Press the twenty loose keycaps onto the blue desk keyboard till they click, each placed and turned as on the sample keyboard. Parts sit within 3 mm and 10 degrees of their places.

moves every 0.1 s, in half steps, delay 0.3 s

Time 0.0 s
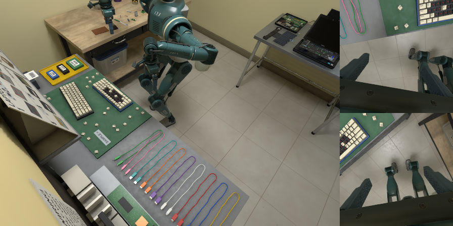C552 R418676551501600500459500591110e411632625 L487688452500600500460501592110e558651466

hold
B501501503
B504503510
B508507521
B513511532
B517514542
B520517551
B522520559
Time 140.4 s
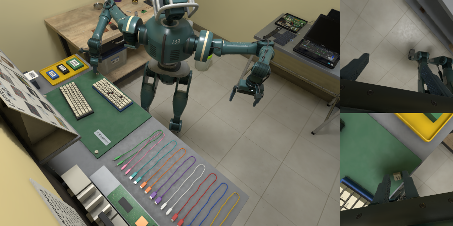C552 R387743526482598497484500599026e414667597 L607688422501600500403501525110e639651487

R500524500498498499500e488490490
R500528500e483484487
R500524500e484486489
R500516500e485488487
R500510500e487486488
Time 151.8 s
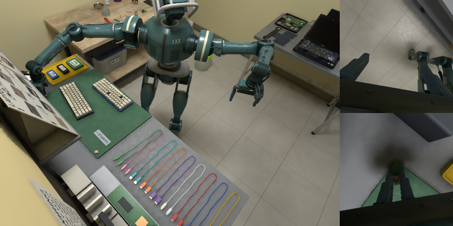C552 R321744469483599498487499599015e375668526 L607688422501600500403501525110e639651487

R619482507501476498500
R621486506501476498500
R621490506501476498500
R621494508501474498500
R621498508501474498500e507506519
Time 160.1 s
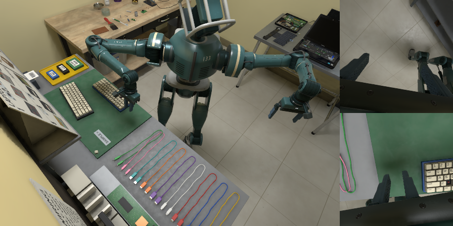C552 R457726432489598486420499560026e410665492 L651688398501600500401501515110e677651466

R482506474500550500500
R478506467500566500500
R474508459500580500500
R472510454498588499500
R468510451498590499500
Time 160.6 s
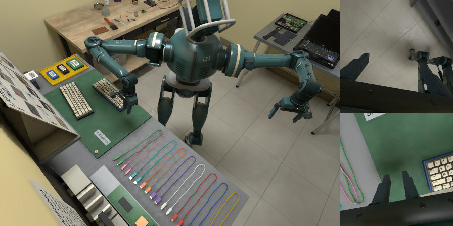C552 R455726428486598490438499578026e410665488 L651688398501600500401501515110e677651466

R468510451498592499500e510494451
R470512454500592500500e509492453
R470510452500592500500e511494453
R470510452500592500500
R470512454498592499500
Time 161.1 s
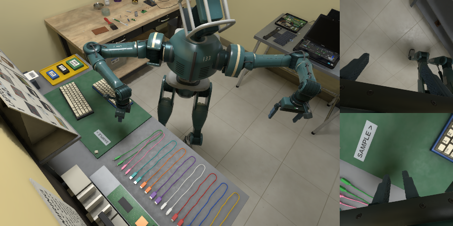C552 R447729416483598503513499599026e412664475 L651688398501600500401501515110e677651466

R470512454498592499500
R470512454500592500500
R470512452499590502500
R468514453499592502500e516504467
R470514454498592499500e513504468
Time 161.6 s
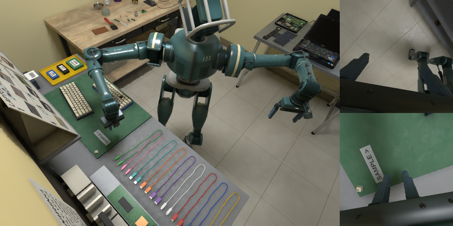C552 R439732403491598515583499556026e415664464 L651688398501600500401501515110e677651466

R470514454498592499500e513504468
R470514452499590502500
R470514454499590502500
R470518454500592500500
R469520456500590500500
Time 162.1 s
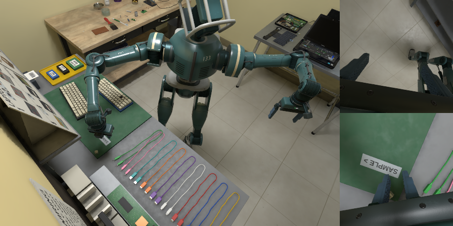C552 R431736391505598517597499475026e419666455 L651688398501600500401501515110e677651466

R473520457499586502500
R478520462499578502500
R475522472500564500500
R471528479501548498500
R491512502502484499500 B500500500
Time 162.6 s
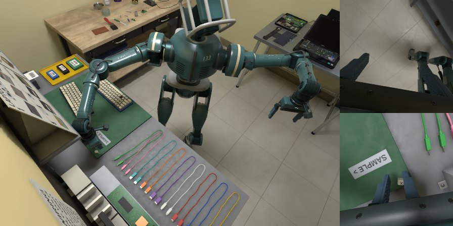C552 R425740380515598509550500414026e423670447 L652688399500600500401500515110e677651466

hold
B500500500
R521476512499462502500
hold
R492508491498522499500 B500500500
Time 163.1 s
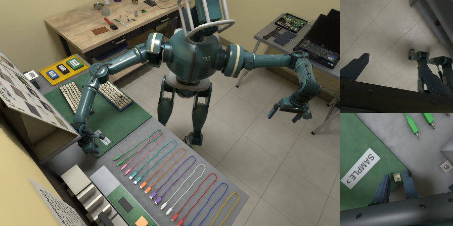C552 R421745376518598506527501404026e425672445 L650688397501600500401501515110e677651466

R484524485
R485528496498520499500
R500524500
R502516501
R501512498
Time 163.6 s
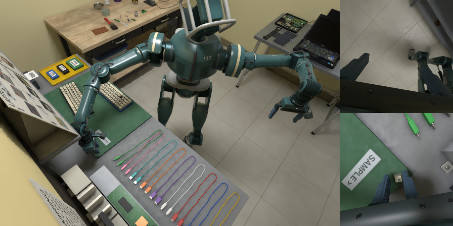C552 R422746376518598505527500404026e425673445 L651688398501600500401500515110e677651466

R500508500
hold
R500500500
hold
R500500500500500500487
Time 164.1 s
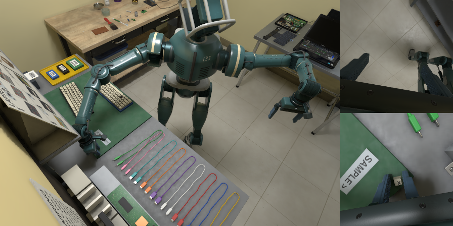C552 R422749376518598505526500404026e425675445 L651688398501600500401501515110e677651466

hold
hold
hold
R500500500500500500496
hold
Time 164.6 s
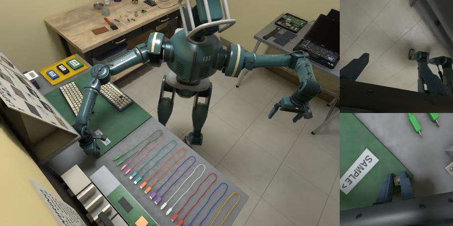C552 R422749376518598505526500404016e425675445 L651688398501600500401501515110e677651466

hold
R500500500500500500510
R500500500500500500507
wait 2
R498502499
R496504499500502500500
hold
R499502498
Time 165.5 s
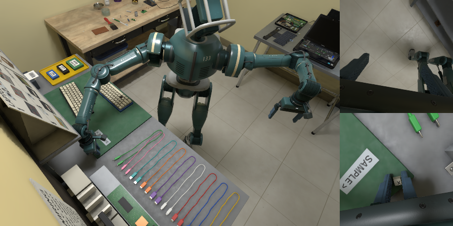C552 R422749377518598505526500404022e425675445 L651688398501600500401501515110e677651466

R500500500500500500491
R500500500
hold
hold
R500500500500500500495
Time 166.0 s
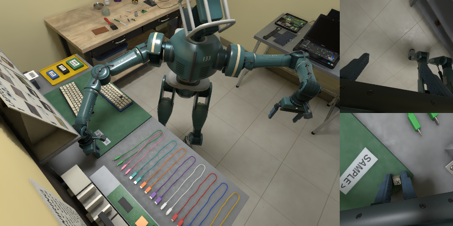C552 R421750376518598504526500403021e426675445 L651688398501600500401501515110e677651466

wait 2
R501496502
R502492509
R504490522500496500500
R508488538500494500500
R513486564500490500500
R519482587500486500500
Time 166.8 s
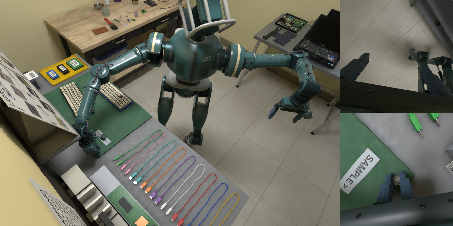C552 R422749377518598505526500403016e425674446 L651688398501600500401501515110e677651466

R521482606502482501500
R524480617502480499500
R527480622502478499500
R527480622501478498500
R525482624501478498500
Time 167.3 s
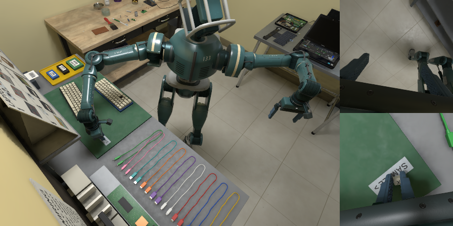C552 R425745395516599506536500407016e415670464 L651688398501600500401501515110e677651466

R525484624502480499500
R527486624502480499500
R527486624502478501500e517494615
R524488626502478501500e526498618 Le501506498
R525490624502480499500
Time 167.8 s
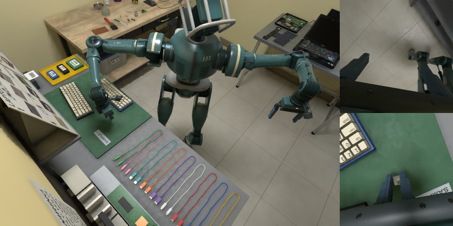C552 R433739430515598509554500416015e410667494 L651688398501600500401501515110e677651466

R524494617501480498500
R521502606502482501500
R517510580502486501500e540490570
R512516553502490499500e528494548
R505512526501494498500
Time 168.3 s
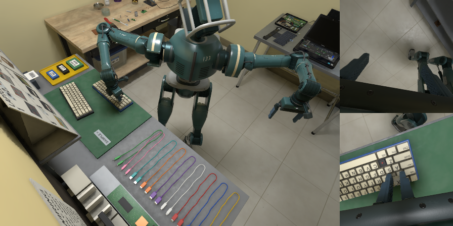C552 R439737462513598512569499427015e418665524 L651688398501600500401501515110e677652466

hold
hold
hold
hold
hold
R499500498
